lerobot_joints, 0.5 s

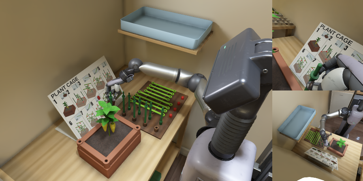R joints 72 60 117 88 -79 -60 12, 565 -177 976, -13 45 -88, 95 32 2, 4, tips 12 27 104, 13 51 106, 5 37 60, -9 31 54. Torso joints 738. Base. Camera 87 392 1657, 39 -65 -65, -85 -52 1
{"j1.pos": 72.1, "j2.pos": 60.4, "j3.pos": 117.2, "j4.pos": 88.1, "j5.pos": -78.6, "j6.pos": -59.7, "j7.pos": 11.8, "grip.pos": 5, "thumb_x.pos": 12.3, "thumb_y.pos": 27.4, "thumb_z.pos": 104.4, "index_x.pos": 13.3, "index_y.pos": 50.9, "index_z.pos": 105.5, "middle_x.pos": 5.4, "middle_y.pos": 36.8, "middle_z.pos": 59.5, "ring_x.pos": -8.6, "ring_y.pos": 30.8, "ring_z.pos": 53.7, "t1.pos": 737.5, "forward.pos": 0.0, "left.pos": 0.0, "turn_left.pos": 0.0}

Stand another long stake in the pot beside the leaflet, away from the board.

{"j1.pos": 77.5, "j2.pos": 59.1, "j3.pos": 120.6, "j4.pos": 87.0, "j5.pos": -79.0, "j6.pos": -67.1, "j7.pos": 15.7, "grip.pos": 30, "thumb_x.pos": 12.3, "thumb_y.pos": 13.8, "thumb_z.pos": 104.4, "index_x.pos": 12.2, "index_y.pos": 64.5, "index_z.pos": 105.6, "middle_x.pos": 5.4, "middle_y.pos": 36.9, "middle_z.pos": 61.0, "ring_x.pos": -8.6, "ring_y.pos": 33.6, "ring_z.pos": 55.4, "t1.pos": 737.1, "forward.pos": 0.0, "left.pos": 0.0, "turn_left.pos": 0.0}
